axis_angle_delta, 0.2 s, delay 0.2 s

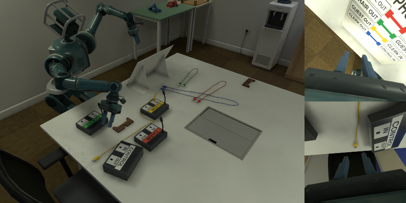R 499 -578 167, -16 -49 -85, 95 -32 0, 35. L 474 304 282, 34 0 -94, 1 -100 0, 34. Base. Camera 900 -1417 983, -14 79 -60, 98 18 0

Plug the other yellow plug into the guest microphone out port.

right position: -2.5 -6.0 -8.1; rotation: -0.95 0.29 0.13 13.0
left position: 0.0 0.0 0.0
base: 0.0 0.0 0.0
